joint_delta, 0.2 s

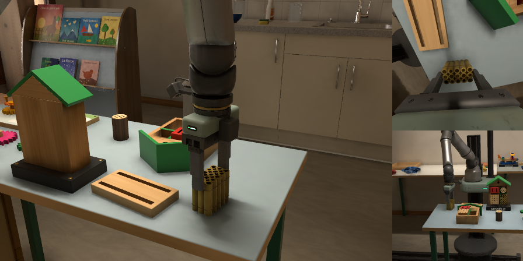R joints 45 37 36 115 -35 39 -65, 483 -122 65, 0 0 -100, 98 -18 0, 71. Torso joints 475. Camera -61 -354 376, 84 41 -36, 43 -90 0

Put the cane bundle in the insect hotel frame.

R510485515496516519489490
